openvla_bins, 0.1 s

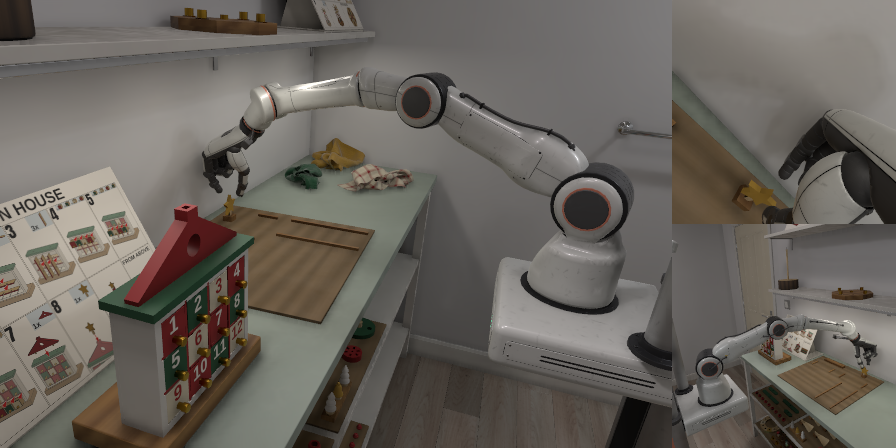R -293 -97 1410, 1 80 60, -96 -16 23, 23, tips 21 36 177, 21 98 178, 9 61 105, -14 57 93, -31 55 84. Base. Camera 1427, 7 -92 -38

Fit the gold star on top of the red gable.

128 132 129 128 128 128 42 128 128 128 128 128 128 128 128 128 128 128 128 128 128 128 128 128 128
